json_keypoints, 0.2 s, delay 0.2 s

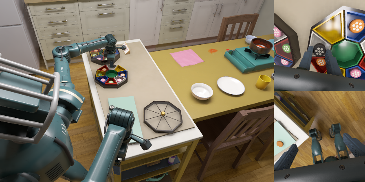R 352 21 254, 0 0 -100, 0 -100 0, 110. L 106 761 78, -4 19 -98, 23 -95 -20, 30. Base. Camera 438 -337 937, -10 71 -70, 98 18 5
{"right": {"points": [352.1, 21.2, 373.8, 352.1, 86.2, 253.8, 351.9, -43.8, 253.7]}, "left": {"points": [110.7, 737.6, 195.7, 111.5, 736.7, 73.1, 100.0, 784.5, 82.9]}, "base": [0.0, 0.0, 0.000]}

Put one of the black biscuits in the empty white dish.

{"right": {"points": [351.9, 21.1, 373.8, 351.9, 86.2, 253.8, 351.8, -43.8, 253.8]}, "left": {"points": [107.4, 741.0, 194.2, 108.1, 741.6, 71.7, 96.6, 788.2, 81.7]}, "base": [-0.2, 0.2, 0.000]}
